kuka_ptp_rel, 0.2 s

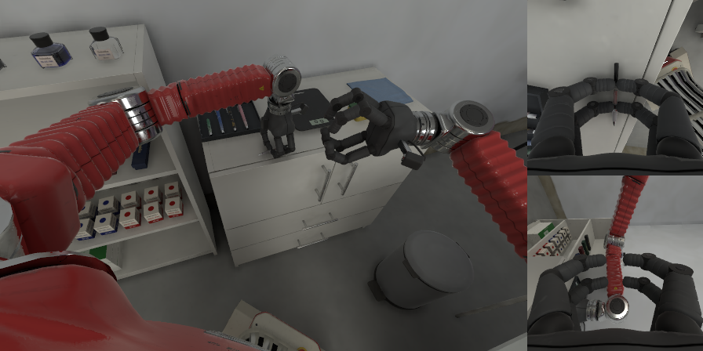R joints 59 20 -53 85 137 -71 -73, 443 93 1030, -49 87 0, 0 0 100, 21, tips 18 -19 130, 18 18 130, -18 18 130, -18 -18 130. L joints 69 38 -67 85 -111 94 -83, 579 238 797, 0 0 -100, -57 -82 0, 0, tips 18 9 129, 18 -8 129, -18 -9 130, -18 9 130. Torso joints 376. Camera 113 36 1294, 56 30 -77, 47 -88 0

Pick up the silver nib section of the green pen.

R: PTP_REL {A1 -2.12, A2 -1.46, A3 3.19, A4 -0.16, A5 -3.00, A6 -1.75, A7 1.75}
R: GRIP(20.2)
L: PTP_REL {A1 0.24, A2 0.07, A3 -0.79, A4 -0.29, A5 0.46, A6 -0.46, A7 -0.03}
L: GRIP(0.0)
SET_torso({t1 8.2})
